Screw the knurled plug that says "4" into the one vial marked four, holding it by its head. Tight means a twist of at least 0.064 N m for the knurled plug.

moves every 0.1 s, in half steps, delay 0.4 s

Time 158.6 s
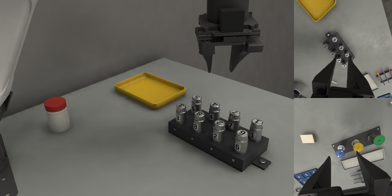C528 R577553264500600501450499586075 L528551368504600497600496494033

hold
hold
hold
hold
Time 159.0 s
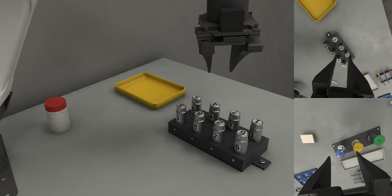C528 R577553264500600501450499586075 L528551368504600497600496494033

hold
hold
hold
hold
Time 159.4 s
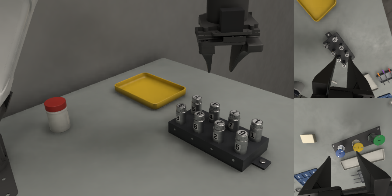C528 R577553264500600501450499586075 L528551368504600497600496494033

done
